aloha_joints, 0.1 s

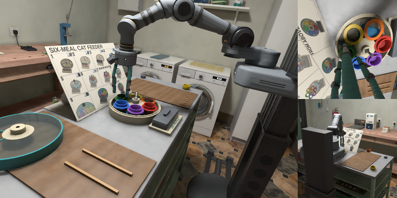R joints -32 4 66 56 -19 68 72, 631 312 90, 0 -1 -100, -88 -47 0, 68. Torso joints 880. Base. Camera 218 1019 409, 33 -86 -39, -90 -41 13
[-0.553, 0.065, 1.159, 0.976, -0.331, 1.180, 1.250, 0.53, 0.880, 0.000, 0.000, 0.000]

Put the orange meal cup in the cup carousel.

[-0.542, 0.123, 0.987, 1.274, -0.274, 0.975, 1.260, 0.66, 0.880, 0.000, 0.000, 0.000]
